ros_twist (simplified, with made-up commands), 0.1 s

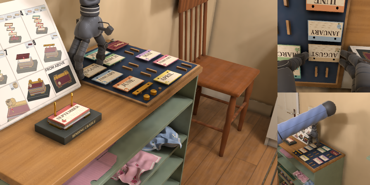R 778 -151 833, 0 0 -100, 21 98 0, 96, tips 0 -58 177, 15 60 178, -15 60 178. Camera 264 880 1346, 27 -84 -46, -94 -34 7

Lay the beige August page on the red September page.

twist: {linear: {x: -0.078, y: -0.010, z: 0.105}, angular: {x: 0.00, y: 0.00, z: 0.00}}
gripper: {position: 0.081}
thumb: {thumb_x: 0.000, thumb_y: 0.009, thumb_z: 0.000}
index: {index_x: 0.000, index_y: -0.015, index_z: 0.001}
middle: {middle_x: 0.000, middle_y: 0.000, middle_z: 0.000}
